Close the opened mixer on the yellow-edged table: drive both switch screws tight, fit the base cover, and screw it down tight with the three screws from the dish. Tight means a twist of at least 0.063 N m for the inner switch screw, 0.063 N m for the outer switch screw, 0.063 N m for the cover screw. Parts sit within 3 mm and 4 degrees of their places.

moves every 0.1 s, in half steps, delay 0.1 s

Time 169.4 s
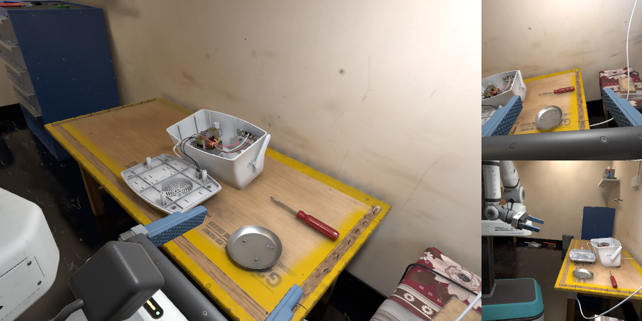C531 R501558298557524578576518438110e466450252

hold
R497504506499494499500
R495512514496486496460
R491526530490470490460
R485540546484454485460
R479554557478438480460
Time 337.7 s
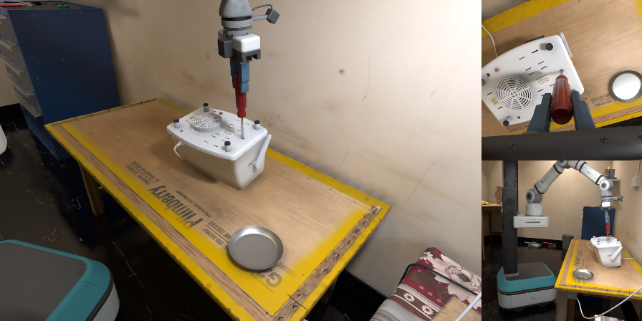C531 R499558424508599511551505414025e416454391

R500498500494410489500
R500498500490390488500
R501498501490386488500
R500500500490384488500
R500500500490384488500
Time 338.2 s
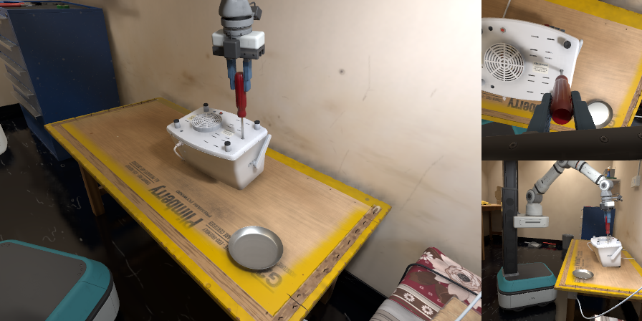C531 R499558424509599511596495471025e416454391

R500500500490384488500
R500498500490384488500
R500500500490384488500
R500498500490386488500
R500500500490386488500
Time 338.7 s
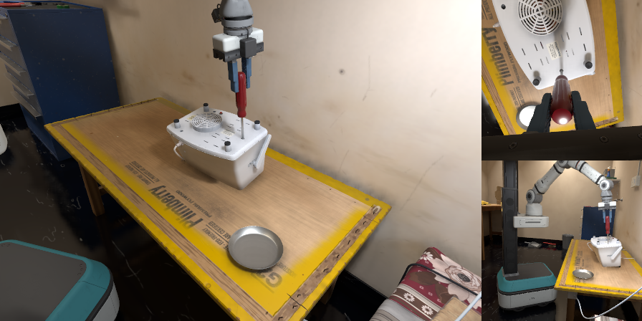C531 R499558424508599511570486570025e416454391

R500500500490384488500
R500500500490384488500
R500498500490384488500
R500498500490384488500
R500500500490384488500
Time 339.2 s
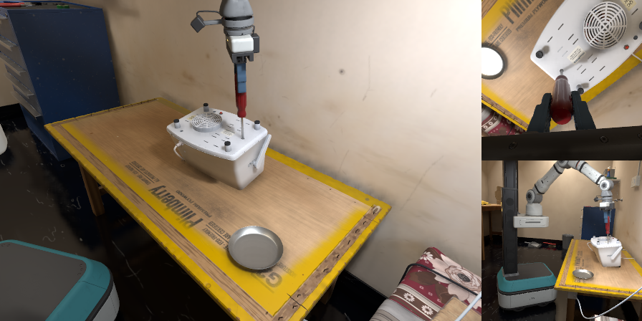C531 R499558424508599511471492595025e416454391

R500500500490384488500
R500500500490384488500
R500498500488384486500
R500498500490384485500
R500498500490386488500
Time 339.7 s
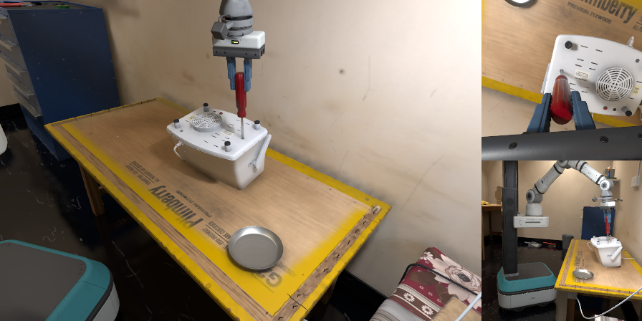C531 R499558424508599510402506520025e416454391

R500500500490386488500
R500500500490384488500
R500500500491384486500
R500500500491384486500
R500500500491390486500
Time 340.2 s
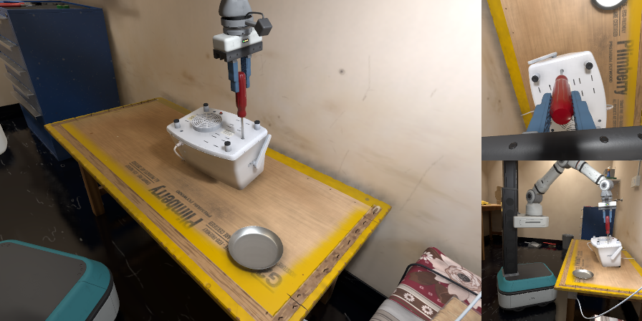C531 R499558424509599511436514424025e416454391

R500500500493414490500
R501500501495444493500
R501504501498472496500
R501508501
R501508501501498499500
